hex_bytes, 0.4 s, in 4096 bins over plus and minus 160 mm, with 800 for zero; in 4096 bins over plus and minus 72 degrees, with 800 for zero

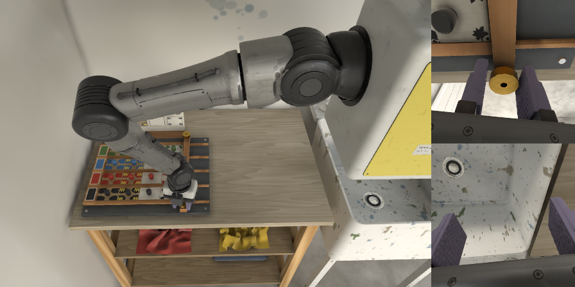R 564 715 643, -13 99 -2, -95 -13 -27, 94. L -102 869 536, 0 100 0, 98 0 -19, 34. Base. Camera 1743, 0 74 67, 100 0 0

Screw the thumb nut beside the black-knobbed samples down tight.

8008008008008008000008027F780A804803327A37800800800
